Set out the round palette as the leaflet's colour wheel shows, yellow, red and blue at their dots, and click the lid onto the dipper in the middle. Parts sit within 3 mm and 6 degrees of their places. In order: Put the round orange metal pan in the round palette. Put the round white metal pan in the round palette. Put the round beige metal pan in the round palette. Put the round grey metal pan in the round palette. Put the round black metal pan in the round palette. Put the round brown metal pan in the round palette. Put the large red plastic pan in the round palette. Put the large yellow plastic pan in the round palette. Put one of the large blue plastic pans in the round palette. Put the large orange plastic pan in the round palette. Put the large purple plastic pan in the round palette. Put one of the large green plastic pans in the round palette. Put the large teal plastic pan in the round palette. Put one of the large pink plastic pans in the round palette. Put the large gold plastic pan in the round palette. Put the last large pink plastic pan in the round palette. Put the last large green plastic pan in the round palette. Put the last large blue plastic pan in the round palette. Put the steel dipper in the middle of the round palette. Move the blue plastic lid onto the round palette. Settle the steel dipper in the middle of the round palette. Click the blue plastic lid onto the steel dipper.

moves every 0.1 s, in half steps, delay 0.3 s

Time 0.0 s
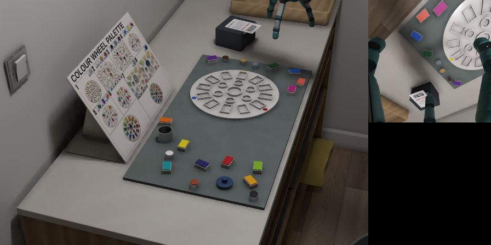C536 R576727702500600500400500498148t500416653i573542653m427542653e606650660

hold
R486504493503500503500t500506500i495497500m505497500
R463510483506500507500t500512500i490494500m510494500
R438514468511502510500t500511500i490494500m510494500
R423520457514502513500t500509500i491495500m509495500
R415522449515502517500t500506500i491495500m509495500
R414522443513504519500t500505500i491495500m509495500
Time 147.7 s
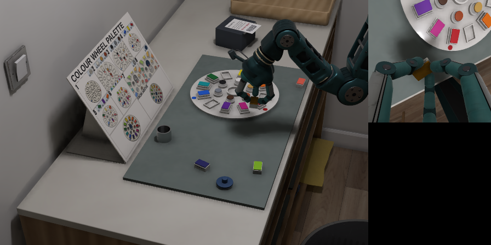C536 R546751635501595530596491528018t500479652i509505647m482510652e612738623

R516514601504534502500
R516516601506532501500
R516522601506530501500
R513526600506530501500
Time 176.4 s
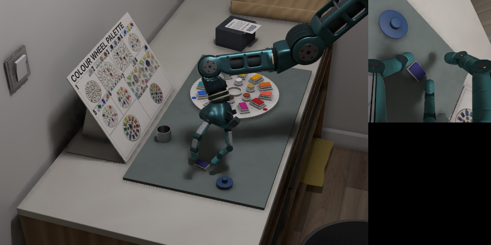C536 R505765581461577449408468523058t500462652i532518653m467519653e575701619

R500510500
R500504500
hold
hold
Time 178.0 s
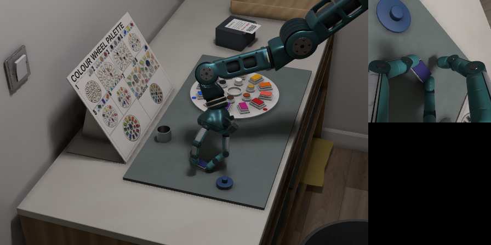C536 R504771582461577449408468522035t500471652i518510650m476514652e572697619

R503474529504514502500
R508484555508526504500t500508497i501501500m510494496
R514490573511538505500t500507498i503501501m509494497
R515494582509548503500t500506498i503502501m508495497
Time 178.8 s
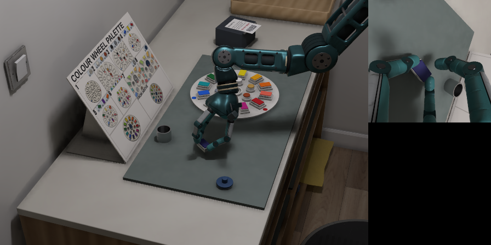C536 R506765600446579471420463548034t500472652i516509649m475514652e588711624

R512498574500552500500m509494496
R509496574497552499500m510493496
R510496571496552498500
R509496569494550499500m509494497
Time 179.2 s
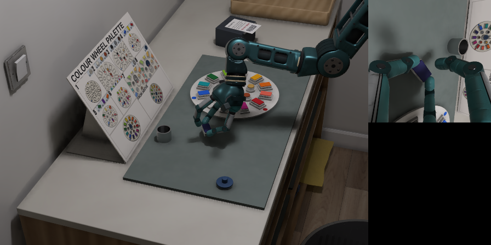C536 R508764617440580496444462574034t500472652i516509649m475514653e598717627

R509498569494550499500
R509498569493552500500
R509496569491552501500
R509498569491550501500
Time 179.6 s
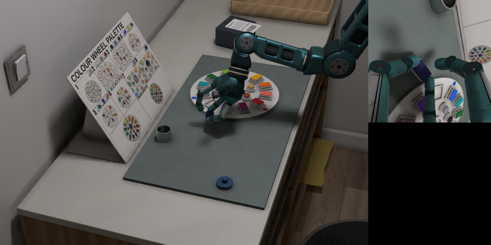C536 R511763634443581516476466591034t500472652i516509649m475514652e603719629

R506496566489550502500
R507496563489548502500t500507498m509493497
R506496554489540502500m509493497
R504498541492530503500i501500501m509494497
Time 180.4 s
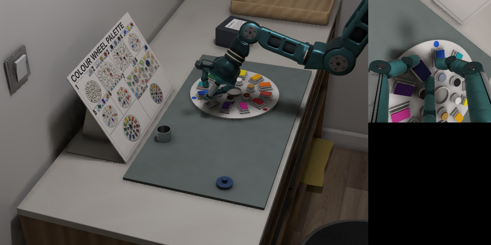C536 R514762660460584537539480590034t500472652i516510650m475514653e606720634

R500500500t500504499m504496498
R498506501501496502500t500506498i501500500m506495498
R497512499m506494498
R499516498m506495498
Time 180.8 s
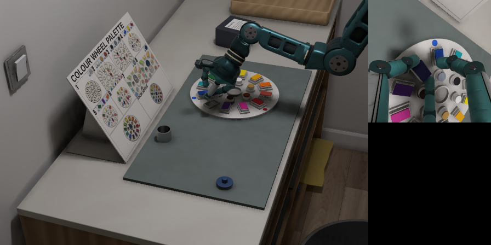C536 R514762660460584537540480589036t500471653i519511650m475514653e606720634

R499516498500498500500i499500500m506494497
R500514500t500506498i499499500m507494497
R501512502t500507498m507493497
R501508504m507493497
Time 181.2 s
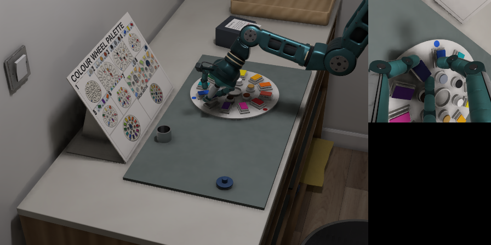C536 R513765660459583537539479590036t500472653i519511650m475515653e606720634

R500502507503500501500m507494497
R499502503508500502500t500505498i501501500m505494498
R499504496514500503500m505495498
R501506494519500504500t500504499i503502501m503496499
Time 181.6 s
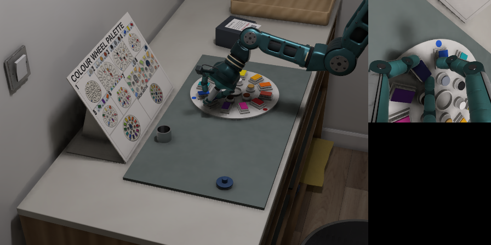C536 R513767661459583537538479590035t500472653i518510650m475514653e606720634

R502506492519500504500m503496499
R501504494511500502500t500505498i501501500m504495498
Rm505494498
Rt500504498i501500500m503495498
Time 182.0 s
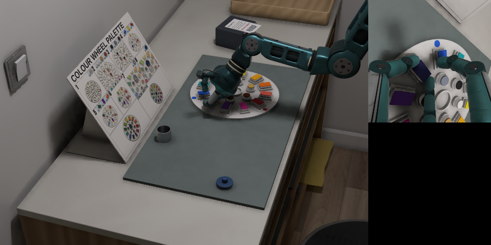C536 R514768661457578546539470587037t500471653i520511651m475515653e608721632

Rm504495498
Rt500504499i499500500m503496498
R500502500t500502500m501499500
Rt500499500i500500499m499500500
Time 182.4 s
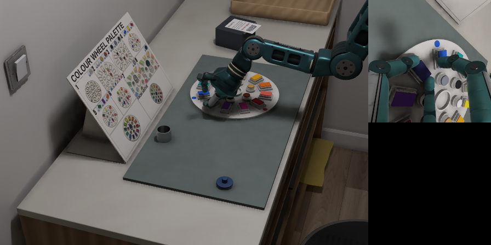C536 R514768660457576548539468586038t500471652i521512651m475515653e609721631

Ri501501500m499501501
Rt500498499i503502500m498501500
R500500500t500498500m497502501
R500494500t500494500i507504501m493504500
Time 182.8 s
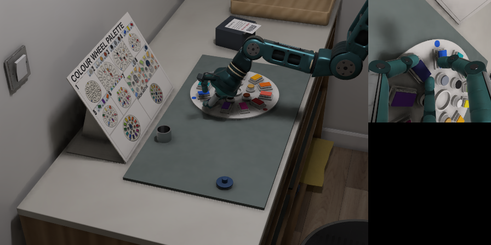C536 R514768660457576548539468586039t500470653i520512650m474515652e609721631

R498480497500502500500t500490500i511507501m488507500
R493466493497504502500i511506501m491505499
R480470477488510503500t500495500i508505501m495503500
R468484464480516506500m499500500
R462492458476520507500
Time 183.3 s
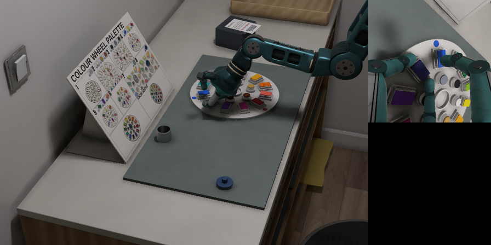C536 R513767660457576548539468586052t500464652i527515651m469518653e609721631

R461496457474520508500i501501501
R461496457471520508500
R462496458473520506500
R463494460473520506500
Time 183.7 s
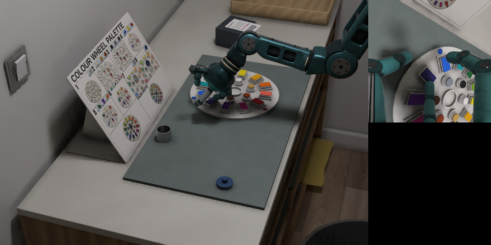C536 R508762653459581543550480584065t500459652i534520652m464521652e604720630

R465494459473520506500
R466496460472520505500
R467496462472520505500
R465496463472518505500
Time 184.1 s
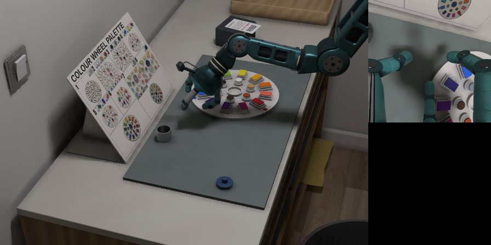C536 R499761644461586532563500578066t500459652i535520653m464521652e598717629

R467496462472518502500
R467494462472520502500
R468496464471520503500
R469496465471518503500
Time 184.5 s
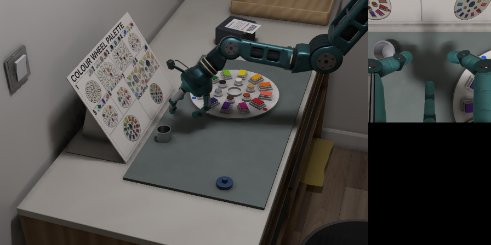C536 R492761635462591519574518565066t500459652i535520653m464521652e592714628

R469496465472518502500
R469496465474520501500
R470496467475518503500
R476498473478516503500
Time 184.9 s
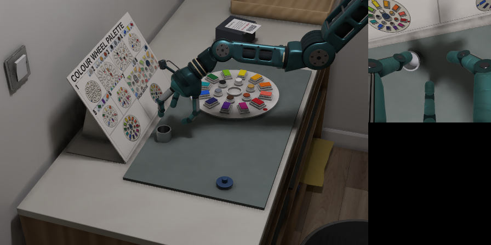C536 R484760626463593504582531548066t500459652i535520653m464521652e586710627

R482500481481512501500
R489498488
R498498497498502501500
hold
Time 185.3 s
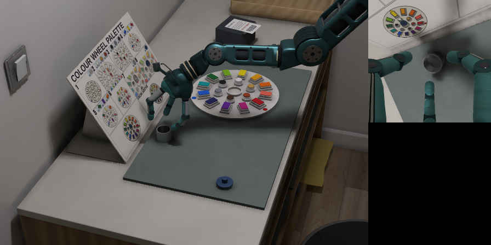C536 R478759619462592492587539530066t500459652i535520653m464521652e582707626

hold
R494512499500500500500
R489522498
R489526498
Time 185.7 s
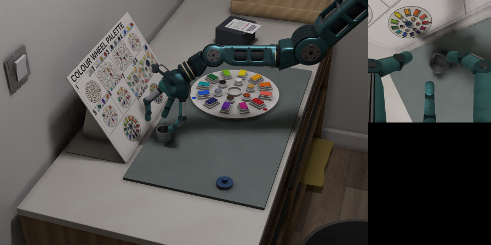C536 R477759617461591489588541526066t500459652i535520653m464521652e581706626

R492524498
R494522499
R498518501
R501516502
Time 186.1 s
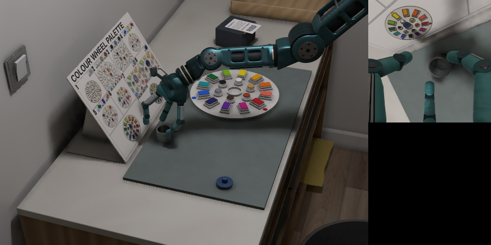C536 R475762617461591489588541525066t500459652i535520653m464521652e578703626

R500510500
hold
R500502500
hold
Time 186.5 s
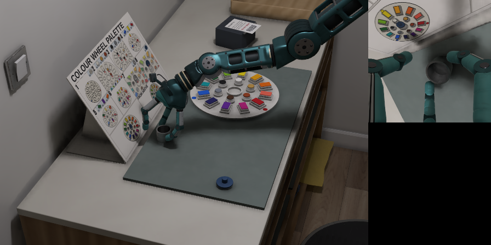C536 R475767617461591489588541526066t500459652i535520653m464521652e575701626

hold
Rt500502500i497498500m502499500
Rt500508500i495497500m507496500
Rt500510500m509495500
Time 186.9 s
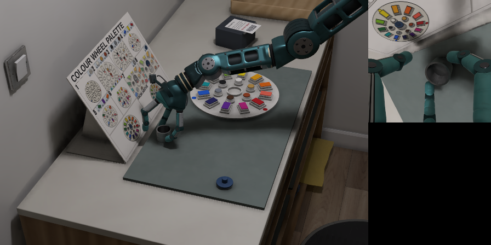C536 R475768617461591489588541526066t500459652i535520653m464521652e575700626

Rt500505500i495497500m504497500
Rt500504500i495497500m504497500
Ri496498499m503498499
Rt500505499i493496498m508496498
Rt500508498i489494496m512493496
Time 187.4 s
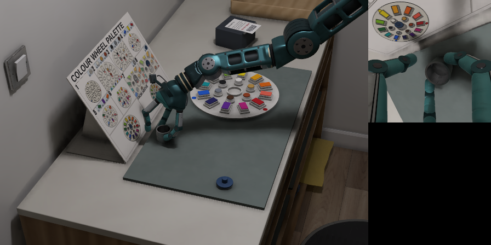C536 R475768617461591489588541526051t500468652i531518653m471517653e575701626

Rt500508497i488493495m513493495
R500496500t500497501i498499500m501499500
R500484500i497499500m501499500
R505470504
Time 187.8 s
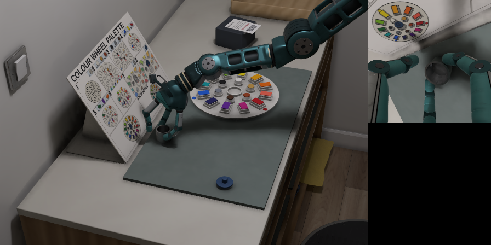C536 R475768617461591489588541526045t500472651i529516653m472516652e575701626

R523458523500492500500i496498500
R543454546501486502500i495497499m503498499
R559458561502484503500m504498499
R566464569504482502500
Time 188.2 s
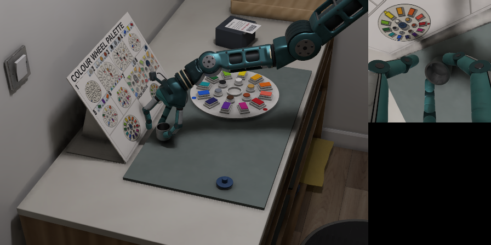C536 R475766617461591489588541526047t500471652i529517653m472516653e577702626

R570470574506484501500i494497498m505497499
R571476572506484498500
R571484572508486497500m506497499
R572488574508488497500i494496498
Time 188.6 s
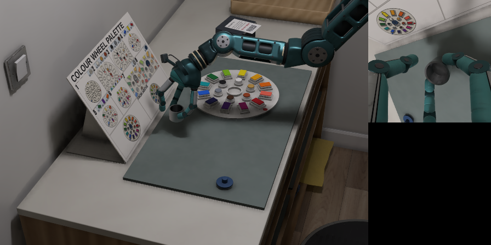C536 R487756629461591486583542536048t500470652i528516653m471517653e589712632

R574496576505490497500m507496498
R574502576504492495500i493496498
R572510574503494493500m507496498
R571518572500494493500m508496498
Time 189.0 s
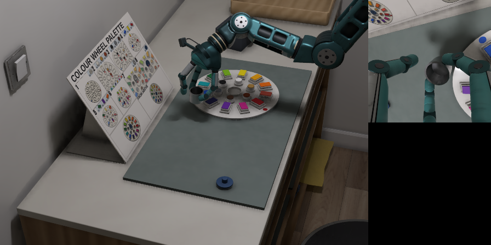C536 R502752645463592488580539546047t500470652i528516653m471517653e599716638

R568522572497496492500i492496498
R566526569494500492500m508495498
R557528558494502492500m509495497
R542526544494502495500i491495497
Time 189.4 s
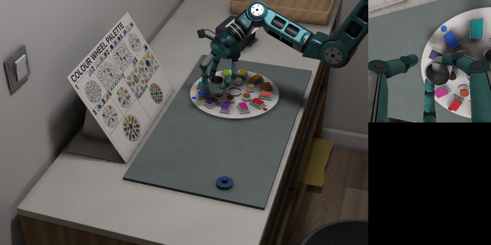C536 R518754661466593487579535551047t500470652i528516653m472516653e606718643

R523514523
R507504507499500498500m509495497
hold
Ri490494497m510494497
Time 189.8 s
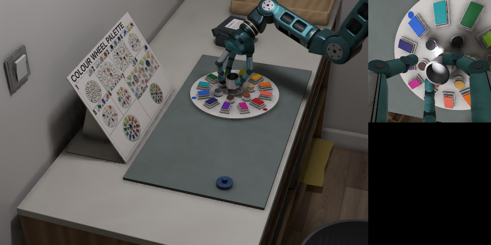C536 R531759674471594483580534549047t500470652i528516653m472516653e610718648

R499500498m510494496
R499504498502500499500i490494496
R499512498
R499516498502500499500i489494496m510494496
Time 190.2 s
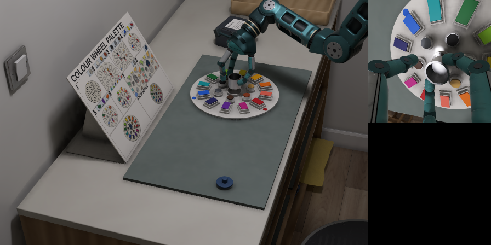C536 R532760674471594483581533549047t500470652i528516653m472516653e610718648

R499516498m511494496
R500514500
R500512500i488493496
R499508498
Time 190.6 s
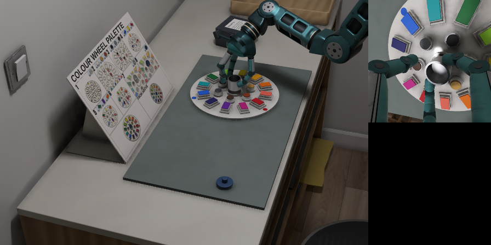C536 R531762674472595483581533549046t500470652i528516653m472516653e610718648

R495502496m512493496
R498500497498500504500
R501502502496500508500
R505506504495500511500i487493495
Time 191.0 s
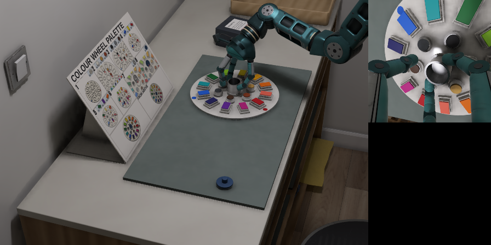C536 R531765674472595484581532549046t500470652i528516653m472516653e610718648

R505508504494500509500
R504506502496500505500i487492495
Rm513493495
hold
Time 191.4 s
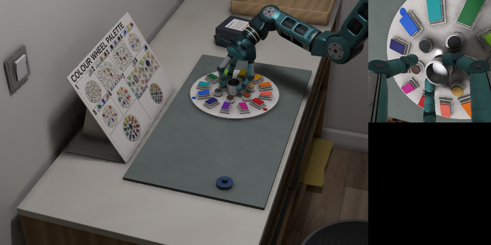C536 R531765674468593481579537548046t500470652i528516653m472516653e611719648

Ri486492495
Rm513492495
Rt500497500i489494496m511494496
R500500500t500491500i494497496m505497496
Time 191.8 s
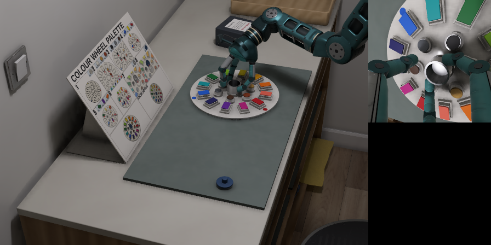C536 R531766674466592480578540548046t500470652i528516652m472516653e612719648

R500502500i496498497m504498497
Ri497498497m503498497
R500498500i498499498m502499498
R500496500i499499499m501499499
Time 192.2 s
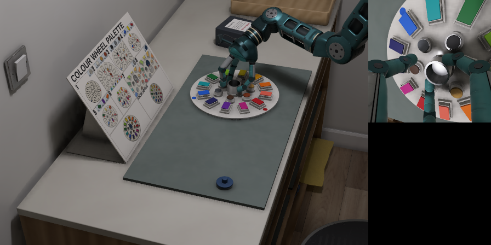C536 R531766674466592480578540548049t500466652i528516652m472516652e612719648

R501492497i500500499m500500499
R499478491i501500500m499500500
R496468481502498496500i501501500m498501500
R492476450504492492500i502501501m498501501
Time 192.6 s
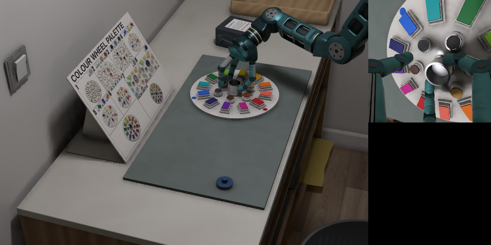C536 R531766674466592480578540548054t500461652i529517650m471517651e612719648

R491492419507488488500i503502502m497502502
R490500400507488485500i504502502m497502502
R489502396506488484500m497502501
R489502396504486485500
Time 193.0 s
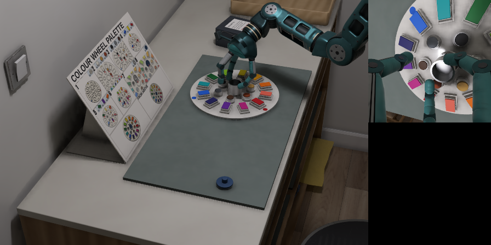C536 R531761669469593481578537550056t500461652i530517651m470518651e612720645

R489502399505486487500
R489502399507488488500
R489502396507488488500
R489502396507490488500
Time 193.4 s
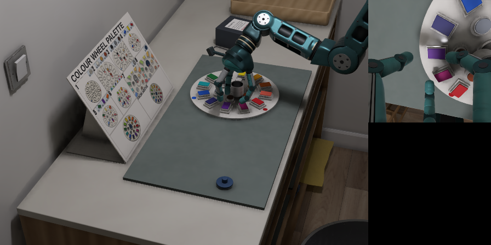C536 R529761647481597483576525560062t500461652i534519653m466520652e611721637

R488500397507490488500
R489500396506492491500
R489502396507494493500
R489502396507494493500
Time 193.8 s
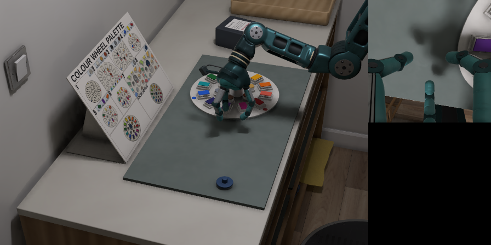C536 R527762624492599488573514567062t500461652i534519653m466520652e608721630

R489502396505496494500
R491502397505498497500
R491502397506498498500
R491500397507500500500
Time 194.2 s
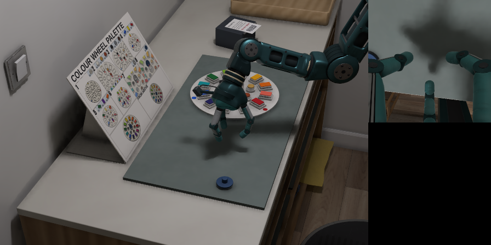C536 R525762601500600493569505572062t500461652i534519653m466520652e602719622

R491500402
R494502417502502503500
R496500437502502503500
R498500465501500502500
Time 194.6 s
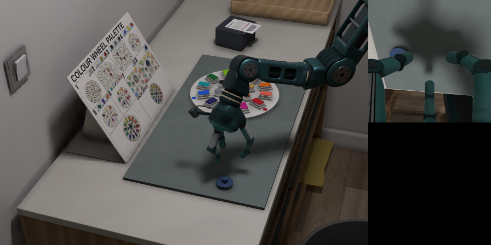C536 R523763579502600499569500572062t500461652i534519653m466520652e596715612

hold
hold
hold
hold
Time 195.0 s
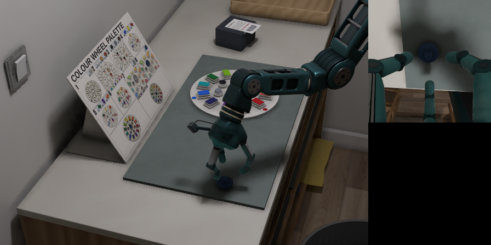C536 R522763565501600501569499572062t500461652i534519653m466520652e593712605

R497504499t500503500i497499500m502499500
R496508501t500508500i493496500m507496500
R494510502t500512500i489494500m510494500
R494514502t500512500i489494500m510494500
